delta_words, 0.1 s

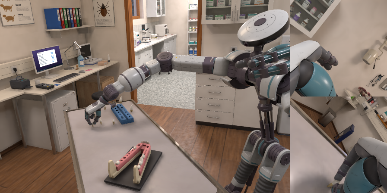R -391 702 1498, -20 96 21, -93 -11 -35, 0, tips 22 44 153, 24 71 155, 9 54 90. L 250 142 595, -97 22 11, 15 17 97, 119, tips 21 14 152, 30 -130 154, 6 -130 154. Base. Camera 740, -2 33 94, 100 5 0

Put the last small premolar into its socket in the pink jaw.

R up 3 open 1t501510497i502490497m500500496 L right 0 B500500500
